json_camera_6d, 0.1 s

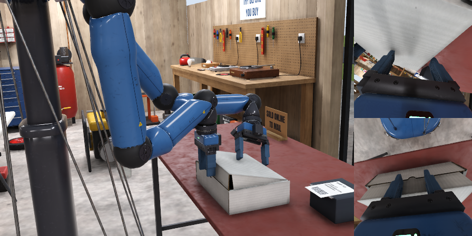R 98 165 1206, 5 97 22, -28 -20 94, 57. L 258 140 1266, -7 87 -49, 91 26 32, 92. Base. Camera 527, -5 -97 -22
{"right": {"position": [0.098, 0.165, 1.206], "rotation": [-0.958, 0.106, -0.267, -0.283, -0.197, 0.939], "gripper": 0.057}, "left": {"position": [0.258, 0.140, 1.266], "rotation": [-0.406, 0.422, 0.810, 0.911, 0.258, 0.322], "gripper": 0.092}, "base": [0.000, 0.000, 0.000]}

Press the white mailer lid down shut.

{"right": {"position": [0.088, 0.158, 1.202], "rotation": [-0.959, 0.111, -0.262, -0.280, -0.199, 0.939], "gripper": 0.057}, "left": {"position": [0.255, 0.147, 1.266], "rotation": [-0.342, 0.435, 0.833, 0.940, 0.149, 0.308], "gripper": 0.092}, "base": [0.000, 0.000, 0.000]}
